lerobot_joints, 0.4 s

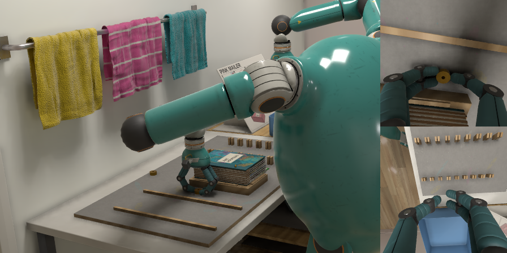R joints 109 74 -98 103 -71 78 -154, 457 -265 225, 0 1 -100, 94 34 0, 8, tips 0 -13 145, 12 13 147, -12 12 146. L joints 56 60 -63 118 -112 84 94, 366 205 11, 0 0 -100, 90 44 0, 20, tips 0 20 130, 12 -17 131, -12 -17 131. Torso joints 483. Base. Camera -927 1153 655, 78 -57 -26, -60 -80 -7
{"right_j1.pos": 109.3, "right_j2.pos": 74.4, "right_j3.pos": -97.5, "right_j4.pos": 102.5, "right_j5.pos": -71.1, "right_j6.pos": 78.2, "right_j7.pos": -154.0, "right_grip.pos": 7, "right_thumb_x.pos": 0.0, "right_thumb_y.pos": -13.2, "right_thumb_z.pos": 145.1, "right_index_x.pos": 11.5, "right_index_y.pos": 12.6, "right_index_z.pos": 146.6, "right_middle_x.pos": -11.5, "right_middle_y.pos": 12.1, "right_middle_z.pos": 146.4, "left_j1.pos": 55.9, "left_j2.pos": 59.6, "left_j3.pos": -63.3, "left_j4.pos": 117.6, "left_j5.pos": -111.6, "left_j6.pos": 84.0, "left_j7.pos": 94.1, "left_grip.pos": 16, "left_thumb_x.pos": 0.0, "left_thumb_y.pos": 20.4, "left_thumb_z.pos": 129.6, "left_index_x.pos": 11.5, "left_index_y.pos": -16.6, "left_index_z.pos": 130.6, "left_middle_x.pos": -11.5, "left_middle_y.pos": -17.0, "left_middle_z.pos": 130.6, "t1.pos": 483.5, "forward.pos": 0.0, "left.pos": 0.0, "turn_left.pos": 0.0}

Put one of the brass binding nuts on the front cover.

{"right_j1.pos": 109.4, "right_j2.pos": 74.4, "right_j3.pos": -97.5, "right_j4.pos": 102.5, "right_j5.pos": -71.1, "right_j6.pos": 78.2, "right_j7.pos": -154.0, "right_grip.pos": 7, "right_thumb_x.pos": 0.0, "right_thumb_y.pos": -13.5, "right_thumb_z.pos": 145.2, "right_index_x.pos": 11.5, "right_index_y.pos": 12.3, "right_index_z.pos": 146.7, "right_middle_x.pos": -11.5, "right_middle_y.pos": 12.4, "right_middle_z.pos": 146.6, "left_j1.pos": 55.9, "left_j2.pos": 59.6, "left_j3.pos": -63.3, "left_j4.pos": 117.6, "left_j5.pos": -111.6, "left_j6.pos": 83.9, "left_j7.pos": 94.1, "left_grip.pos": 1, "left_thumb_x.pos": 0.0, "left_thumb_y.pos": 19.0, "left_thumb_z.pos": 129.6, "left_index_x.pos": 11.5, "left_index_y.pos": -13.7, "left_index_z.pos": 129.9, "left_middle_x.pos": -11.5, "left_middle_y.pos": -14.7, "left_middle_z.pos": 129.8, "t1.pos": 483.4, "forward.pos": -0.1, "left.pos": -0.2, "turn_left.pos": 0.0}
